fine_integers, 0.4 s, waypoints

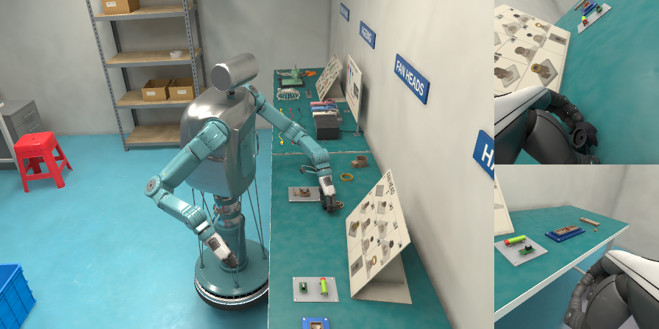R 255 -544 71, 45 30 -85, 55 -84 0, 0, tips 17 39 106, 19 51 107, 7 44 69. L 512 -67 16, 0 0 -100, -57 82 0, 54, tips 15 -12 124, 24 -81 125, 6 -81 125. Base. Camera 649 -1467 1045, -29 82 -50, 95 30 -7
25503,-54351,7120,-27508,-8224,-7953,0,1727,3923,10557,1929,5098,10713,660,4361,6852,51175,-6701,1602,9438,-29956,-55,5388,1525,-1245,12442,2384,-8126,12547,613,-8141,12542,0,0,0

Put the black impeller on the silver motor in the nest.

25505,-54349,7120,-27508,-8224,-7952,0,1772,4125,10487,1928,4959,10655,651,4356,6908,51242,-6651,1714,9445,-29956,-53,3960,1535,-1963,12447,2383,-7270,12551,610,-7279,12543,1,0,0
